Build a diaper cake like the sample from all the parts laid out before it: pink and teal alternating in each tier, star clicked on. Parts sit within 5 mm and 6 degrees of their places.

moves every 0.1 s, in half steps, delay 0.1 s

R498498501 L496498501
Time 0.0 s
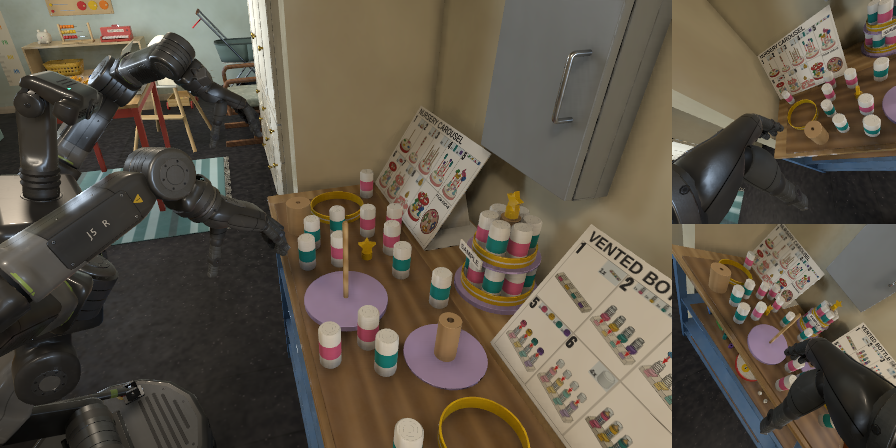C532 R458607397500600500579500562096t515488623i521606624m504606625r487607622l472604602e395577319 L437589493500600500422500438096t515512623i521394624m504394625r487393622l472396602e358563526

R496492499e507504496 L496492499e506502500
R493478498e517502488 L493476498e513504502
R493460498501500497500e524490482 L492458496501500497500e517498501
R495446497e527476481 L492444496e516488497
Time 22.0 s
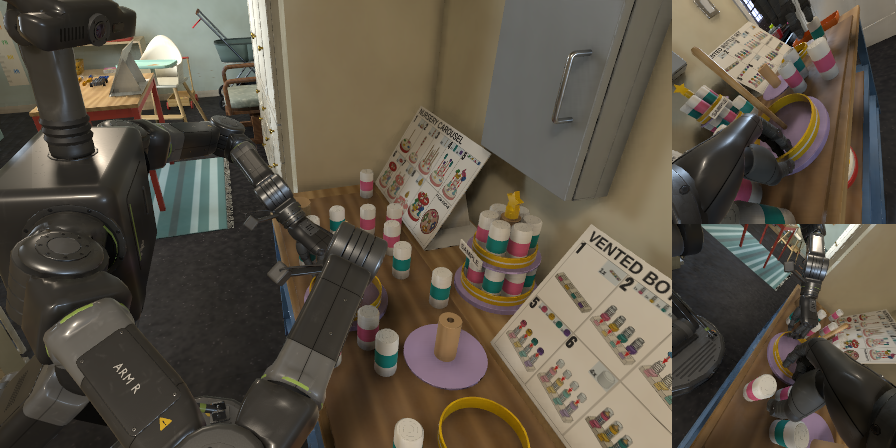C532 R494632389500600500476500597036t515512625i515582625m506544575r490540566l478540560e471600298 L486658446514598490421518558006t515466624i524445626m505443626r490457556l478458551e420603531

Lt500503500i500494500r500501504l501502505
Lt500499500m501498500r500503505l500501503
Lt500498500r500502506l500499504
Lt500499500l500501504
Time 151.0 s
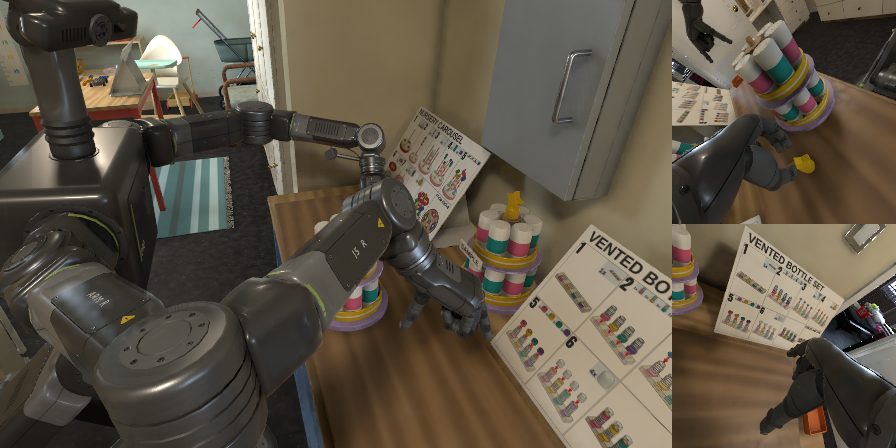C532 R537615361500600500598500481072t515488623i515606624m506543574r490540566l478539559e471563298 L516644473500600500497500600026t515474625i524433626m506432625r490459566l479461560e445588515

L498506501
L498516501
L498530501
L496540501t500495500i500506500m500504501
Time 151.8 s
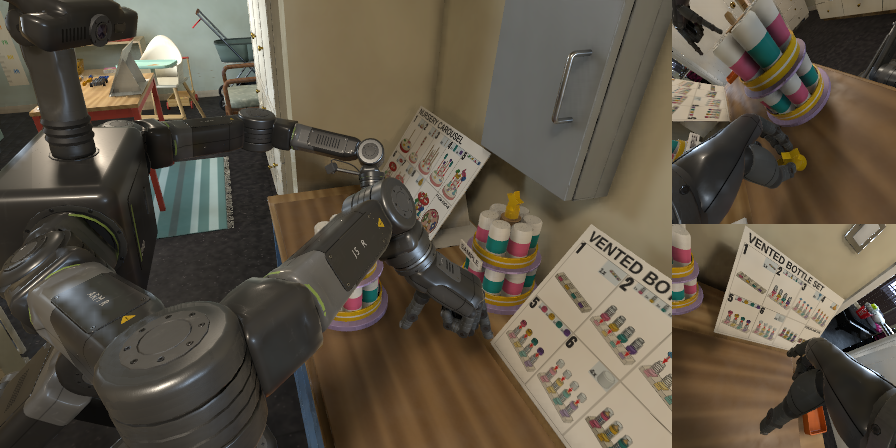C532 R537615361500600500598500481072t515488623i515606624m506543574r490540566l478539559e471563298 L516654473499600500497500600016t515469625i524439626m506436626r490459566l479461560e445592514

Lt500495500i500506500m500506500
Lt500499500m500506500
Lt500494498i499504498m500503498
Lt501485495i498507497m500505497r500500497l500499498
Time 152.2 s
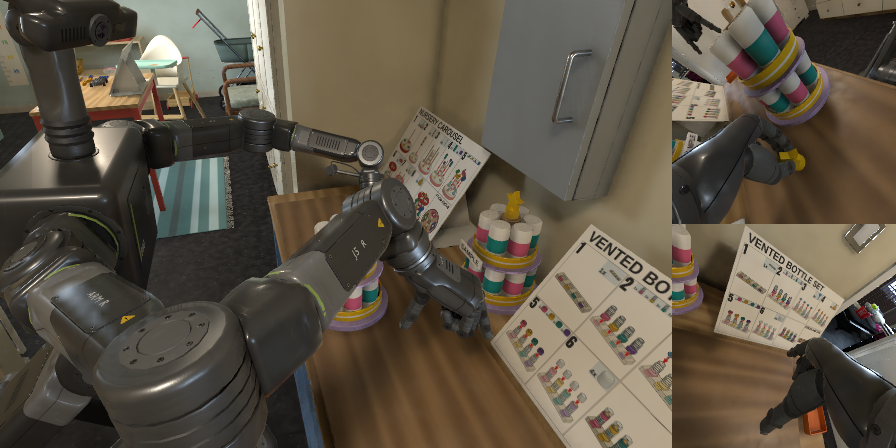C532 R537615361500600500598500481072t515488623i515606624m506543574r490540566l478539559e471563298 L516654473500600500497500600009t515467625i524444626m506443627r490459566l479461560e445593514

Lt502477491i498509496m499508495l501500497
Lt503477491i498510496m499509495r500500497l501499497
Li498511496m499510495r500500497l501499497
Li498512495r500500497
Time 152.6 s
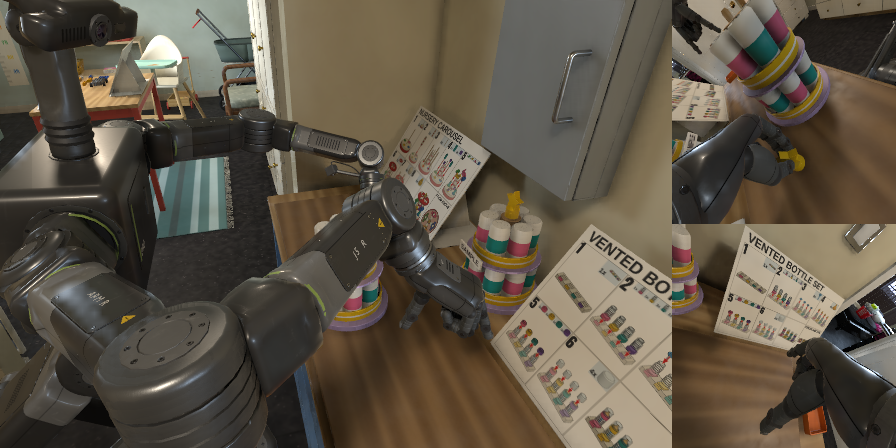C532 R537615361500600500598500481072t515488623i515606624m506543574r490540566l478539559e471563298 L516655473500600500497500600006t515464624i524444626m506442625r490459563l479461557e445593514

Lr500500497l500500498
Lr500500497l500500498
hold
Lr500499497l500499498
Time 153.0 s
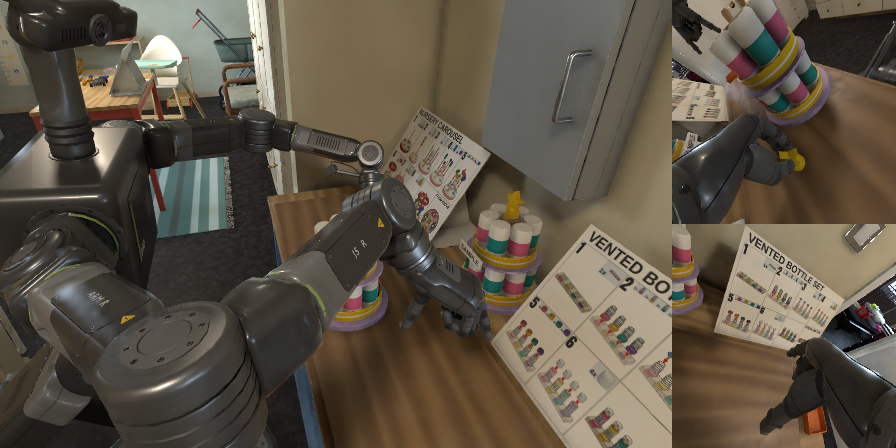C532 R537615361500600500598500481072t515488623i515606624m506543574r490540566l478539559e471563298 L516655473500600500497500600006t515465624i525444625m506442625r490459559l479460554e445593514

L498490501
L498474501
L497456499499494498500r500499498l500499499
L496442493500484500500
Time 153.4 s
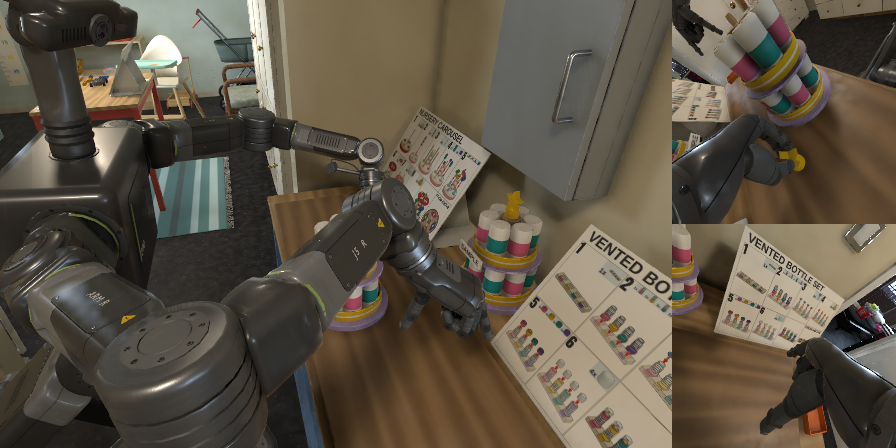C532 R537615361500600500598500481072t515488623i515606624m506543574r490540566l478539559e471563298 L516652473500600500497500600006t515465624i525444625m506442625r490458557l478459552e445592514

L493438490500472500500
L491436486500466500500e476460529
L491438484500462500500
L491436480498460501500
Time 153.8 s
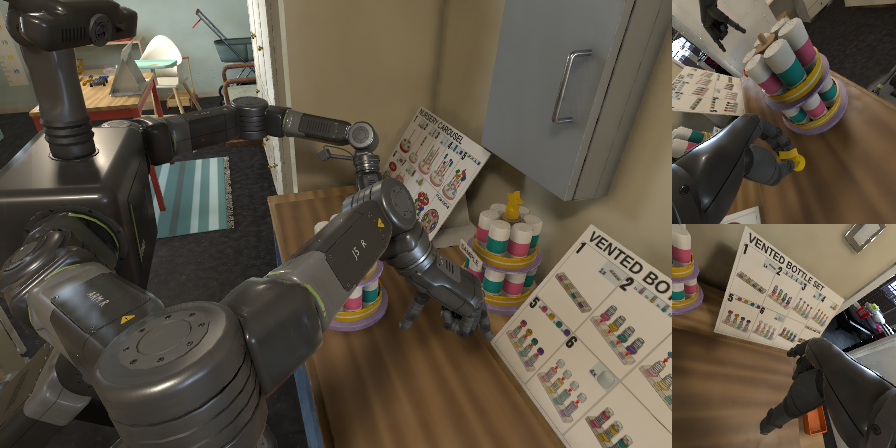C532 R537615361500600500598500481072t515488623i515606624m506543574r490540566l478539559e471563298 L515639470500600500475500597006t515465624i525444625m506442625r490458556l478458551e440584521

L489438480498460501500
L490438482499460498500
L491438484500460500500
L492440482500460500500e483448507
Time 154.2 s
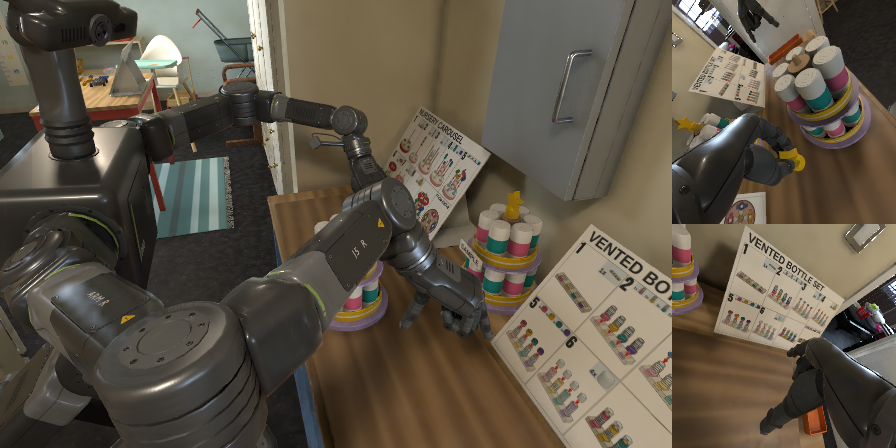C532 R537615361500600500598500481072t515488623i515606624m506543574r490540566l478539559e471563298 L514628467500600500453500588006t515465624i525444625m506442625r490458556l478458551e436578524

L492440482500460500500
L492438482500460500500
L490438482500460500500
L492436482500460500500
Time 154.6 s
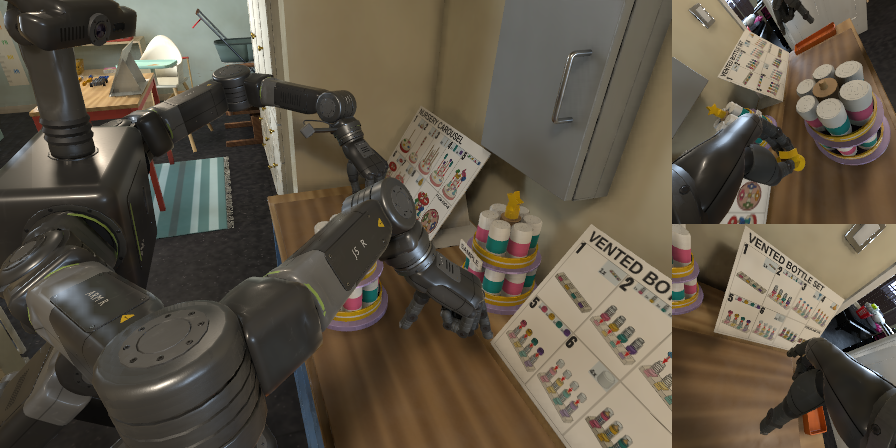C532 R537615361500600500598500481072t515488623i515606624m506543574r490540566l478539559e471563298 L512615463500600500428500570006t515465624i525444625m506442625r490458556l478458551e432566525

L490438482500460500500t504478491r499499500e489444491
L490438482500460500500e491442486
L489440480500460500500e495446483
L491444478500460500500e497446478
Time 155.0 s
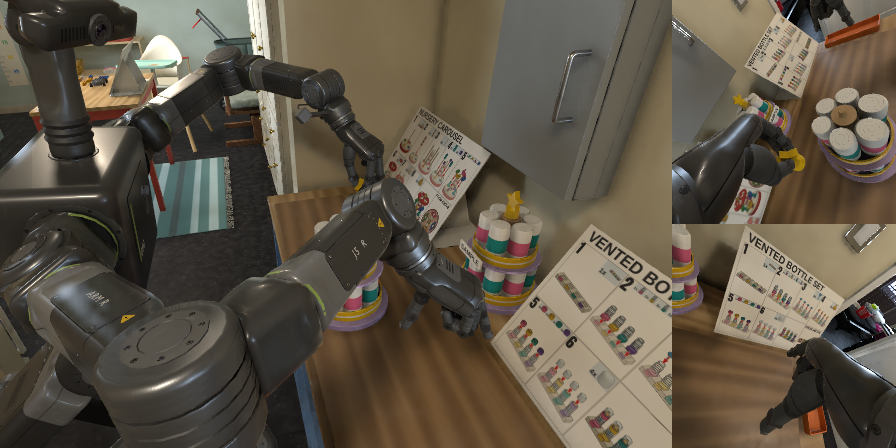C532 R537615361500600500598500481072t515488623i515606624m506543574r490540566l478539559e471563298 L511604459500600500412500548006t515465624i525444625m506442625r490457556l478458551e430555523

L489456472500460500500
L487466464500460500500
L480482456500462500500
L477492448500460500500
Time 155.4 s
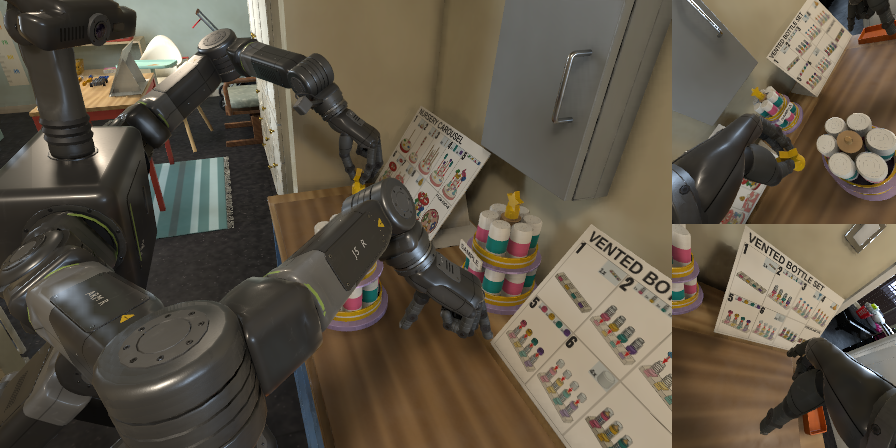C532 R537615361500600500598500481072t515488623i515606624m506543574r490540566l478539559e471563298 L509597453500600500403500523006t515465624i525444625m506442625r490457556l478458551e431545517

L476500445500460500500
L477504442500460500500e525456440
L478506444500460500500t504478492i496513495e525458435
L479504446500462500500e524462431
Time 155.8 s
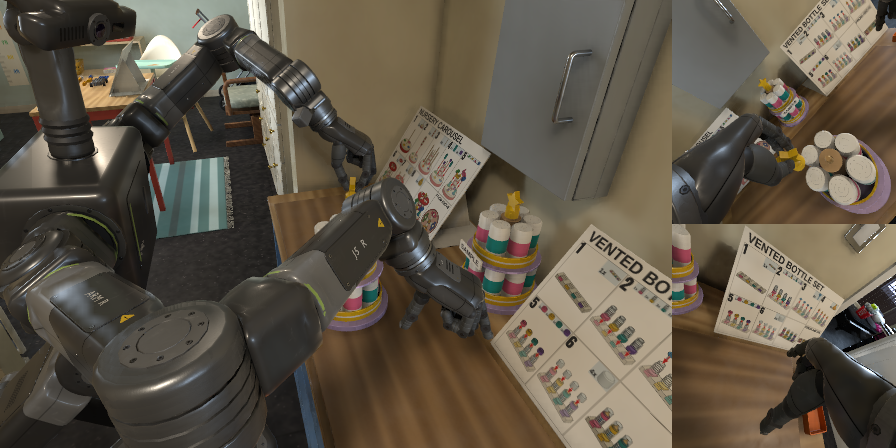C532 R537615361500600500598500481072t515488623i515606624m506543574r490540566l478539559e471563298 L505598441500600500400500496006t515465624i525444625m506442625r490457556l478458551e436537506

L479504454500468500500
L483502466500476500500
L488498476500482500500
L492498488500490500500
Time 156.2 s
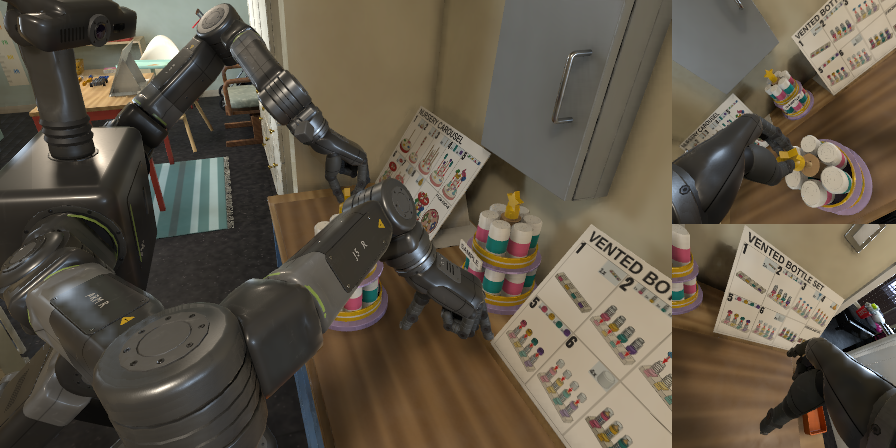C532 R537615361500600500598500481072t515488623i515606624m506543574r490540566l478539559e471563298 L502599433500600501402500478006t515465624i524444626m506442625r490457556l478458551e440533496

L494498494498494501500
hold
L498498501
hold
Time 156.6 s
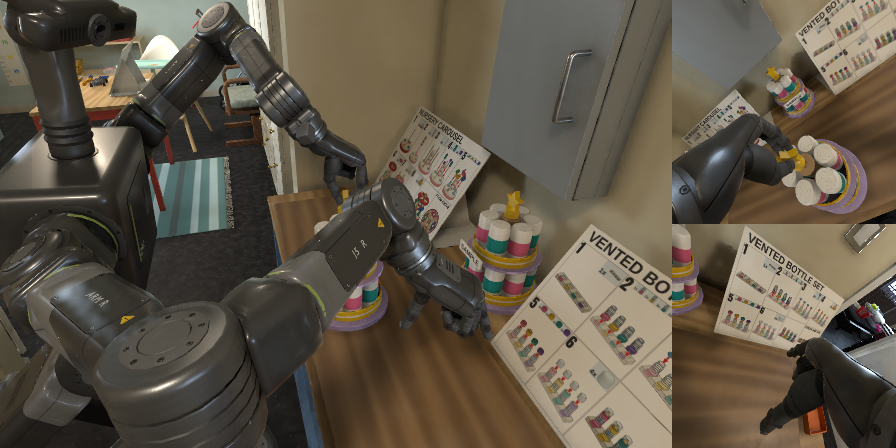C532 R537615361500600500598500481072t515488623i515606624m506543574r490540566l478539559e471563298 L502599432500600500403500476006t515465624i524444626m506442625r490457556l478458551e440533495

hold
L496500501499498498500t504477491
L496500501497496497500t504476490i497514494m499511495
L497500503497494497500
L499500503497496497500
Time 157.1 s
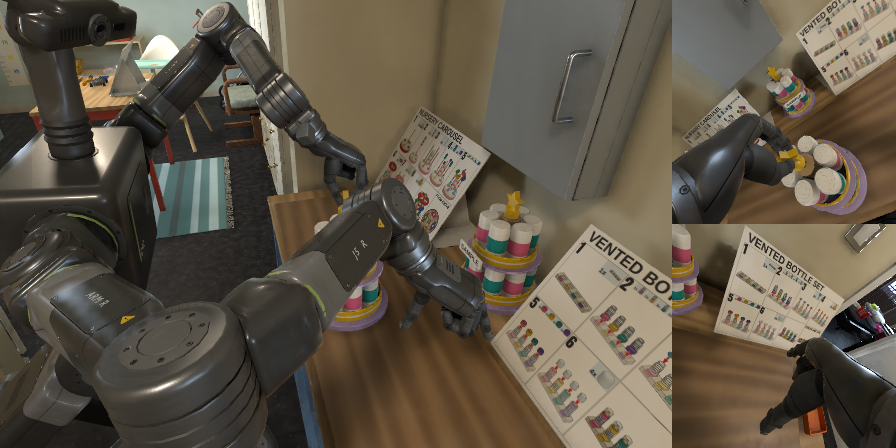C532 R537615361500600500598500481072t515488623i515606624m506543574r490540566l478539559e471563298 L502599432501600499403501474006t515465624i523444626m506443625r490457556l478458551e440533495

L499506503
L496512501499498498500
L496516501
L496516501
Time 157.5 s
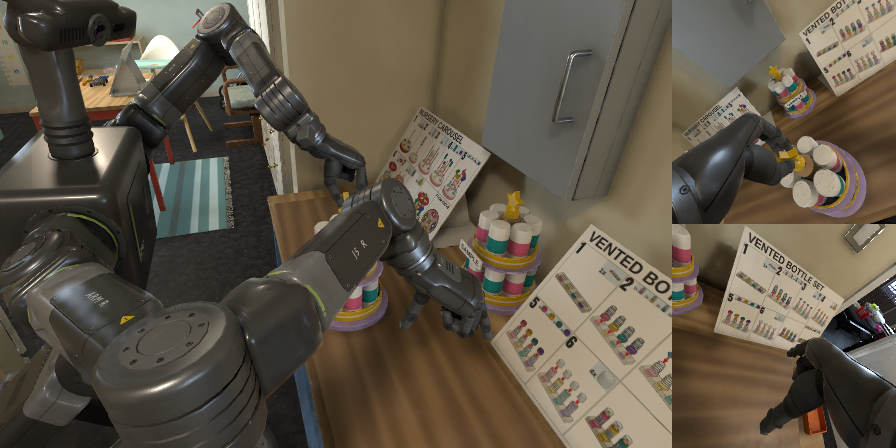C532 R537615361500600500598500481072t515488623i515606624m506543574r490540566l478539559e471563298 L502600432502600498404501472006t515465624i523444626m505443625r490457556l478458551e440533495

L498514501
L498514501
hold
hold
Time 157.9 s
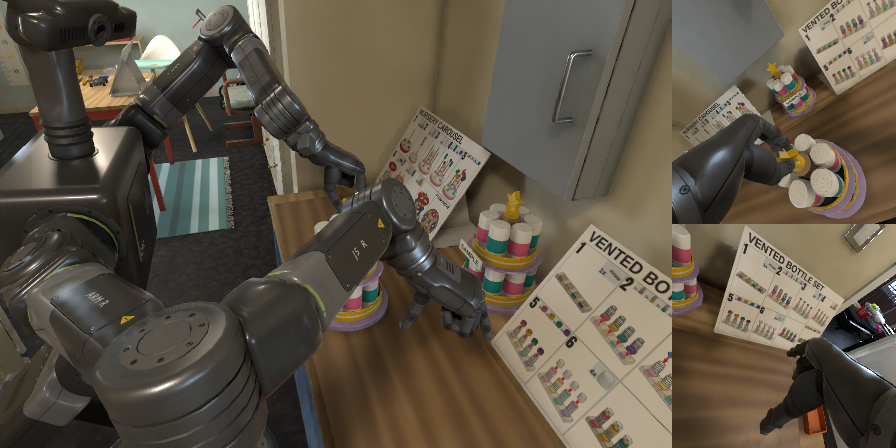C532 R537615361500600500598500481072t515488623i515606624m506543574r490540566l478539559e471563298 L502604432502600498404502472006t515465624i523444626m505443625r490457556l478458551e442534495

hold
L497502503500504500500
L497508503500506500500
L497514503
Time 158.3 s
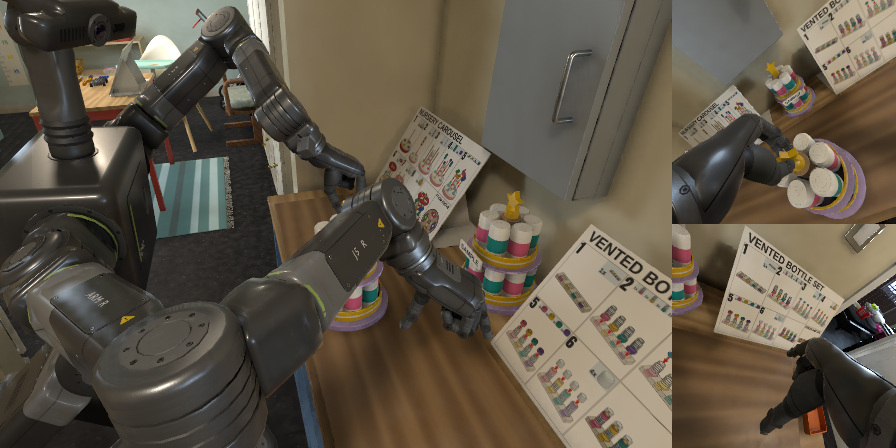C532 R537615361500600500598500481072t515488623i515606624m506543574r490540566l478539559e471563298 L502605432502600498403502474006t515465624i523444626m505443625r490457556l478458551e442535496

L498516501
L498522501
L499526503t503476490
L497526503
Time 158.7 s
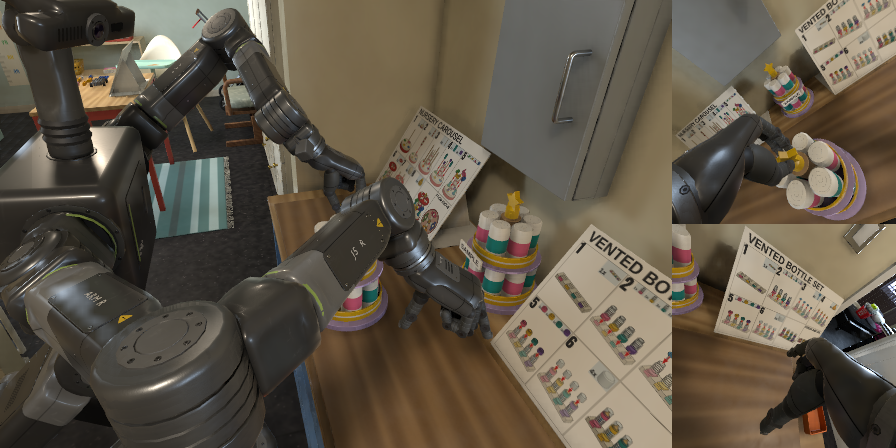C532 R537615361500600500598500481072t515488623i515606624m506543574r490540566l478539559e471563299 L502606432504600498403503474006t515465624i523444625m505444625r490457556l478458551e442536496

L497526503499502503500
Le505504496
hold
L496522501
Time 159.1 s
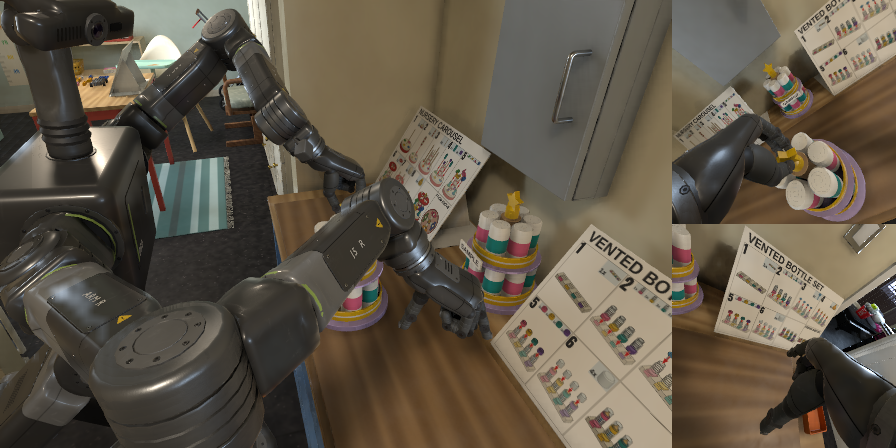C532 R537615361500600500598500481072t515488623i515606624m506543574r490540566l478539559e471563298 L502606432504600497403503475006t515465624i523444625m505444624r490457556l478458551e442536496

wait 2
L496514501
L496506501
L496498501
L496492501
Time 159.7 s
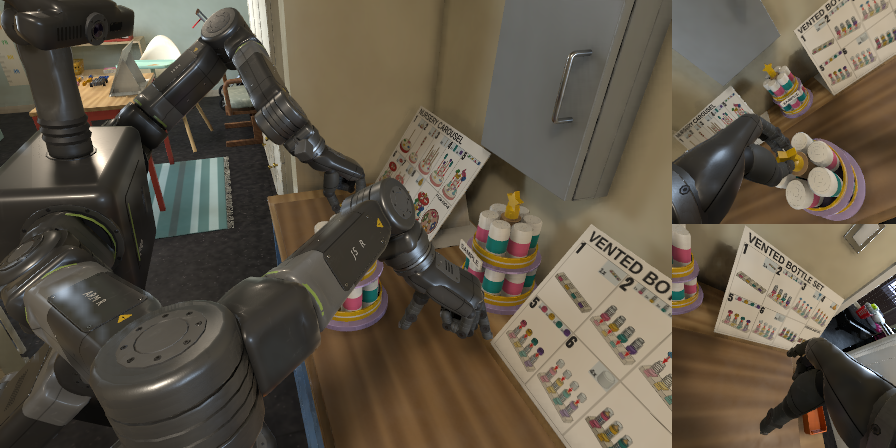C532 R537615361500600500598500481072t515488623i515606624m506543574r490540566l478539559e471563298 L502606432503600497403502475006t515465624i523444625m505444625r490457556l478458551e442535496

L496492501
hold
hold
L496496501t501487496i499507498m500506498
L498498501t500501500i500501500m500501500
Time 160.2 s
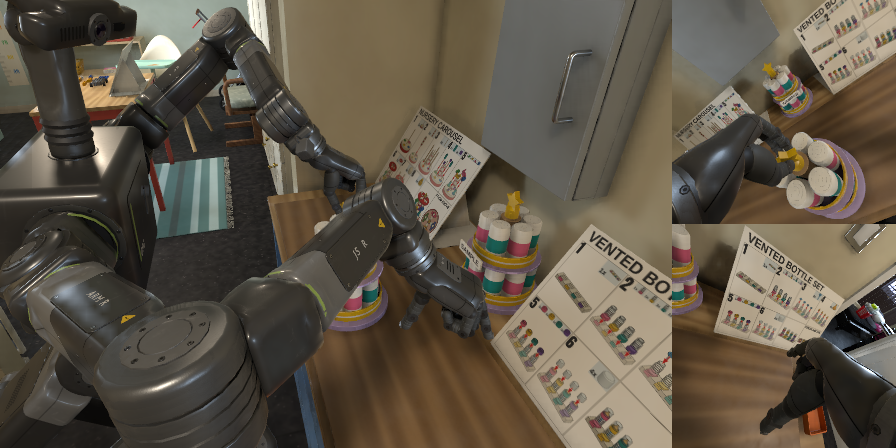C532 R537615361500600500598500481072t515488623i515606624m506543574r490540566l478539559e471563298 L502606432502600497403502475007t515465624i523443626m505443625r490457556l478458551e442535496

Li500499500m500499500
Lt500501500i500499500m500498500
L496500501t500501499i500498499m500498499
Lt500502499i500497499m500497499
Lt500507500i500491499m500493500r500502503l500501501
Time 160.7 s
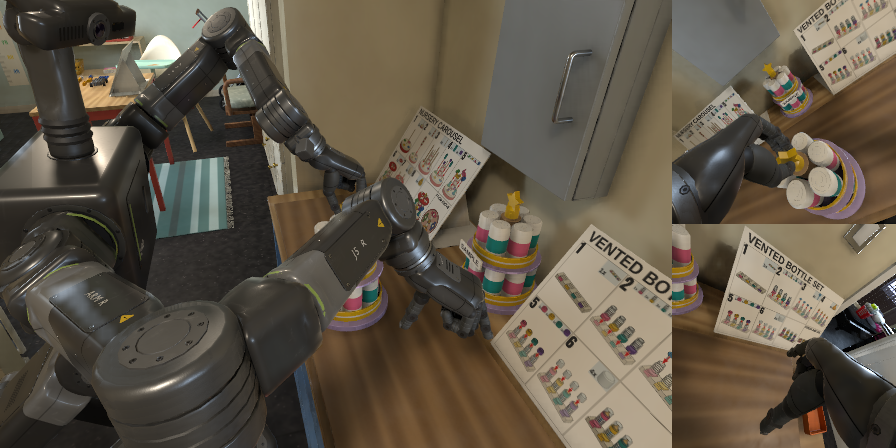C532 R537615361500600500598500481072t515488623i515606624m506543574r490540566l478539559e471563298 L502606432502600497403502475011t515468624i523441625m505441625r490457556l478458551e442535496

L499496503t500505500i500492500r501503504l501503503
L499482503t500503501r500502506l501502505
L497468505t500502500m501497500l500501503
L491458524t500507500i500493500m501492500l500500502
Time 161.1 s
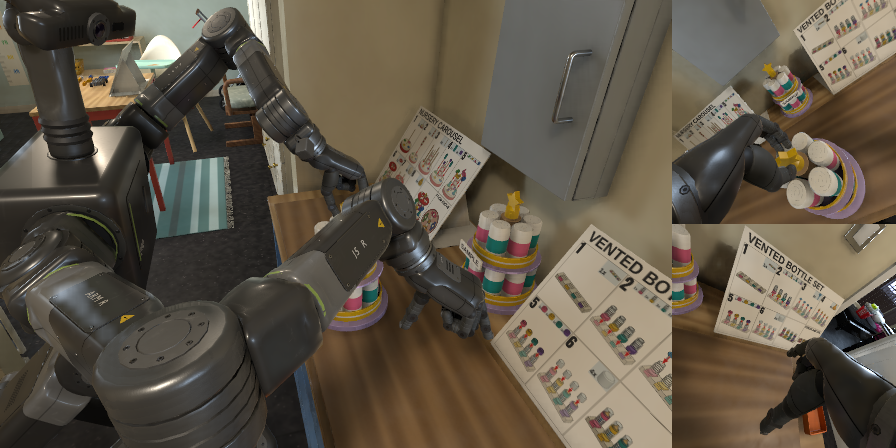C532 R537615361500600500598500481072t515488623i515606624m506543574r490540566l478539559e471563298 L502604432502600497403502475024t515473624i523433625m506434625r490460561l479461555e441534496

L485460547t500512500i500488500m501487500r500500502l500500502
L479476580503498501500t500516500i500484500m500484500r500500502e452496559
L474496603t500518500i500483500m500483500r500500502e443510577
L471510614t500518500i500483500m500482500r500500502l501500502e437522585
